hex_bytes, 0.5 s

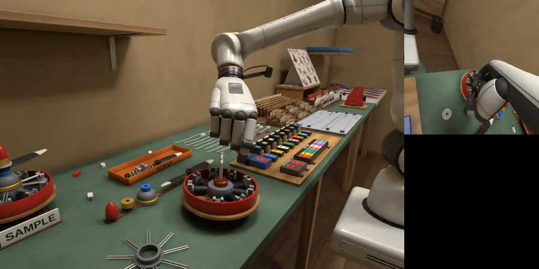R 93 241 610, -4 100 -1, 6 -1 -100, 13, tips 24 43 154, 25 91 156, 9 62 105, -14 57 94, -30 56 85. Base. Camera 334, 0 29 96, 100 -1 0

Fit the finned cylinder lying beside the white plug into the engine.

82B46B82783E802C84E7B800800800800800800800800800800800800800800800800800800
